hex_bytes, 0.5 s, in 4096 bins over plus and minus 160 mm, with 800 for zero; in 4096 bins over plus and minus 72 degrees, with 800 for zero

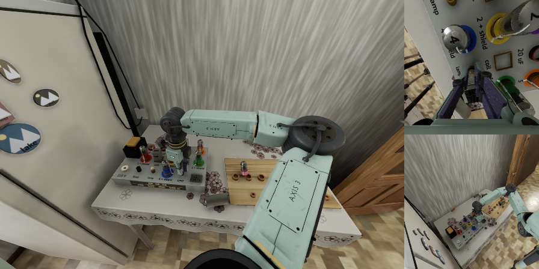R -89 475 364, 0 100 0, 35 0 94, 12. Base. Head 20 38. Camera 564, 0 62 79, 100 0 0

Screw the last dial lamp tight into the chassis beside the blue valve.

7FA80180480D7FBEA4EED800800800800800
